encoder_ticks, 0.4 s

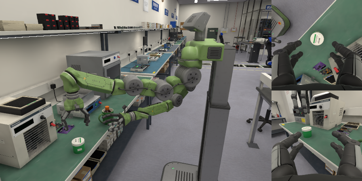R joints -54 0 45 47 110 12 -26, 527 346 903, 71 70 -3, 70 -71 0, 84, tips 18 -50 146, 18 50 147, -18 50 146, -18 -50 147. L joints 32 65 27 17 54 -139 -113, 611 526 981, 1 0 -100, 70 71 1, 83, tips 18 50 147, 18 -50 147, -18 -50 147, -18 49 147. Torso joints 611. Camera 70 1233 1451, 28 -90 -33, -96 -29 -1
1434,2053,2556,2585,3301,2185,1751,84,18,-50,146,18,50,147,-18,50,146,-18,-50,147,2409,2790,2356,2239,2657,464,763,83,18,50,147,18,-50,147,-18,-50,147,-18,49,147,611

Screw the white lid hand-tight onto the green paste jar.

1434,2053,2557,2584,3302,2185,1750,84,18,-50,146,18,50,146,-18,50,146,-18,-49,147,2409,2815,2352,2220,2664,454,770,84,18,50,146,18,-50,146,-18,-50,147,-18,50,147,611
